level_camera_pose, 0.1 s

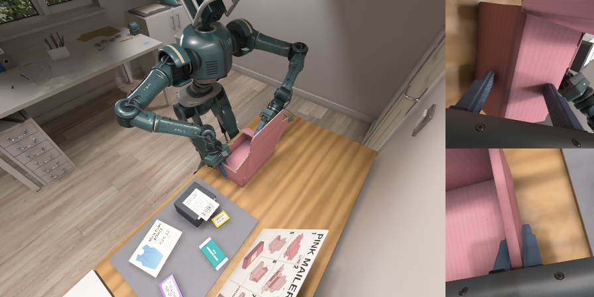R 5 777 524, 35 88 -31, -66 0 -75, 9. L 163 712 693, -49 68 -55, -46 -73 -50, 70. Base. Camera 1621, -1 76 65, 100 1 0
R501694381535588469434500425009 L541678423451568445454427450070 B500500500

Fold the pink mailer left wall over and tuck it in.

R501694381535588469434500425000 L540679422461578451446438443064
